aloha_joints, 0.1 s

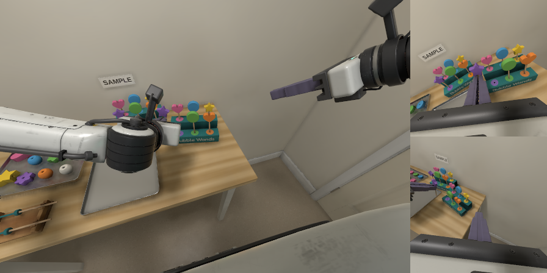R joints 121 96 -93 138 89 -65 25, 428 -293 239, 71 28 -65, 37 -93 0, 0. L joints 105 21 -109 126 37 -84 94, 516 30 135, 83 -9 -55, -24 -95 -20, 3. Torso joints 337. Base. Camera 146 -20 445, 65 -17 -74, -25 -97 0
[1.825, 0.375, -1.894, 2.193, 0.641, -1.468, 1.641, 0.02, 2.114, 1.681, -1.619, 2.415, 1.562, -1.139, 0.434, 0.00, 0.337, 0.000, 0.000, 0.000]

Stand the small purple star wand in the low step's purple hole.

[1.754, 0.339, -1.902, 2.196, 0.434, -1.513, 1.853, 0.00, 2.114, 1.682, -1.619, 2.415, 1.563, -1.139, 0.433, 0.00, 0.337, 0.000, 0.000, 0.000]
